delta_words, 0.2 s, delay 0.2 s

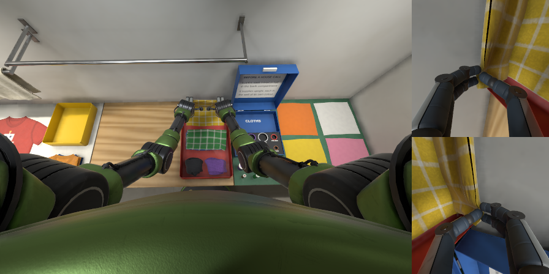R 88 903 600, -1 51 86, 0 -86 51, 0, tips 0 -5 142, 12 7 145, -12 7 145. L -101 904 599, 0 52 86, 0 86 -52, 0, tips 0 7 142, 12 -7 144, -12 -9 145. Base. Head 0 69. Camera 1015, 0 93 36, 100 0 0

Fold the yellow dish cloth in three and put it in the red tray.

R down 1 away 2 tipaway 0t500511495i500490496m500489495 L away 3 open 1t500490495i500508496m500511495 B500500500 E501499
